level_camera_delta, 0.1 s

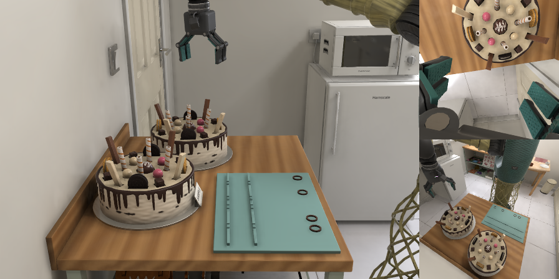R -26 236 1311, 4 100 7, -88 0 48, 112. Base. Camera 512, -1 35 94, 100 2 0

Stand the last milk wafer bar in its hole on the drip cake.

done
